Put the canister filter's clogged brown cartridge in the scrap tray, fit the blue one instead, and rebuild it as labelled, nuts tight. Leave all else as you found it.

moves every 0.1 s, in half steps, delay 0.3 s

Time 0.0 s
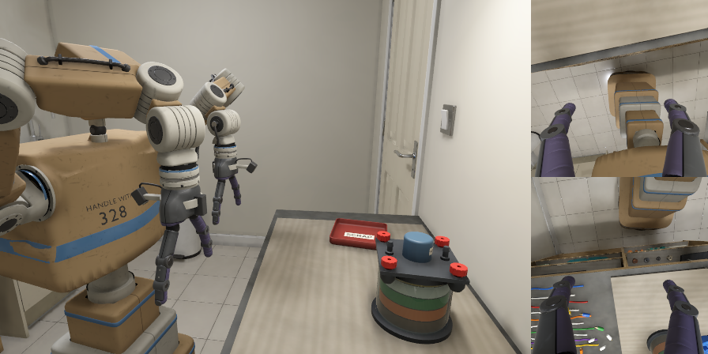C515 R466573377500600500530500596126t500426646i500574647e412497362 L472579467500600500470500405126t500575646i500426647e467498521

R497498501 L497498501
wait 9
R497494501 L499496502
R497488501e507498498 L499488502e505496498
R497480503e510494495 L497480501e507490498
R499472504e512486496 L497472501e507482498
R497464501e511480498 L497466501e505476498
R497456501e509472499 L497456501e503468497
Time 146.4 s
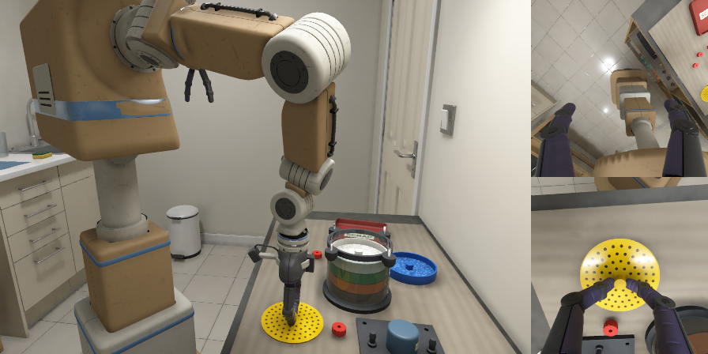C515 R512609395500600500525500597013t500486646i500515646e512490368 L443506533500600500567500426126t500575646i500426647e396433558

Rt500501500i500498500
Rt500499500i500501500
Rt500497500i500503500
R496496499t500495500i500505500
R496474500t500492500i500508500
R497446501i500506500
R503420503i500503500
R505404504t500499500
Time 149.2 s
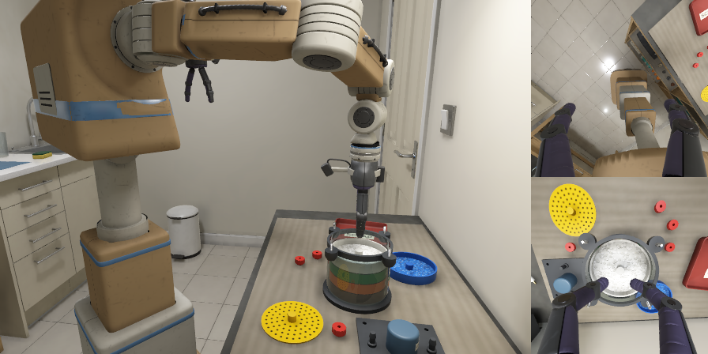C515 R550573420500600501524499597030t500476646i500523647e521481381 L444506533500600500567500426126t500575646i500426647e396432558

hold
R496516500
R495538502
R495546502
R496544500
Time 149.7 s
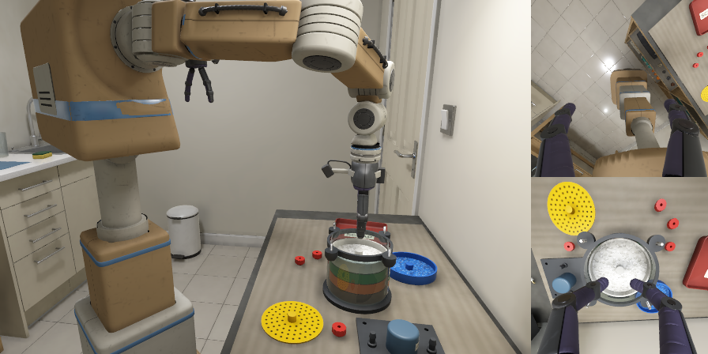C515 R550575420500600501524499597030t500476646i500523647e521481381 L443506533500600500567500426126t500575646i500426647e396432558

R496536500
R496526500t500505500i500495500
R498512499
R497500501500498500500t500505500i500495500
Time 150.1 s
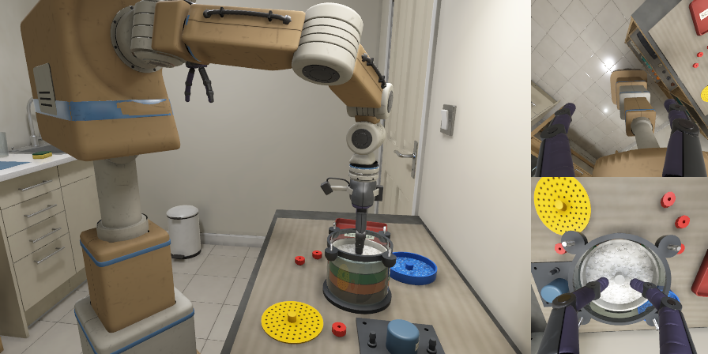C515 R550585420500600501524499597030t500476646i500523647e521486384 L444506533500600500567500426126t500575646i500426647e396433558

Rt500505500i500495500
Rt500504500i500495500
Rt500505500i500495500
Rt500501500i500499500
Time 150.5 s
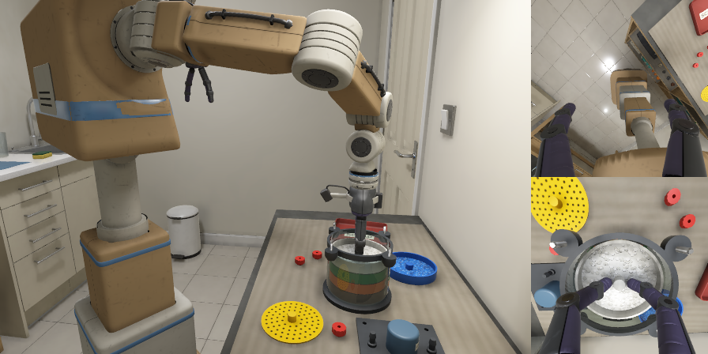C515 R550587420500600500523500597019t500482646i500518647e521487385 L444506533500600500567500426126t500575646i500426647e396432558

Rt500504498i500493497
Rt500508496i500487494
R496492499t500511496i500483493
R496472499t500510496i500485494
R496450499t500510496i500485494
R496430500
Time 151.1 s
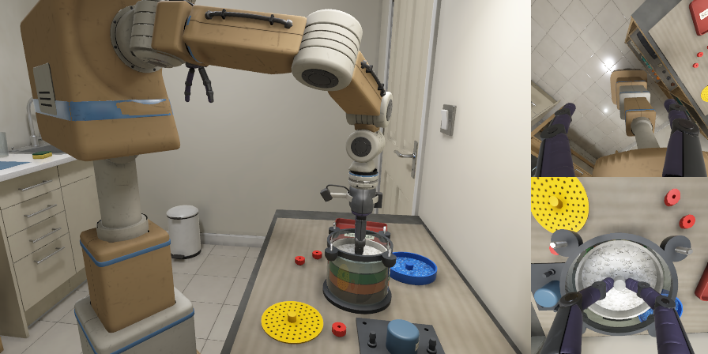C515 R550587420500600500523500597013t500485645i500514646e521487385 L444506533500600500567500426126t500575646i500426647e396433558

R490420503500496500500
R474424507500492500500
R455442513498490499500
R431462519498488499500
